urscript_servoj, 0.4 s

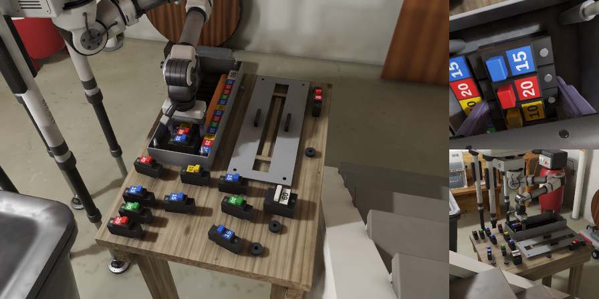R joints -41 99 99 139 90 78 3, 523 -146 33, 0 1 -100, -98 17 0, 79. Torso joints 602. Base. Camera 711 -937 856, -7 67 -74, 100 7 -4
servoj([-0.7111, 1.7328, 1.7211, 2.4205, 1.5750, 1.3564, 0.0471])
rq_move(71)
set_torso([0.602])
set_base([0.000, 0.000, 0.0000])

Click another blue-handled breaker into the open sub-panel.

servoj([-0.7193, 1.7517, 1.6778, 2.4239, 1.5317, 1.3708, 0.0540])
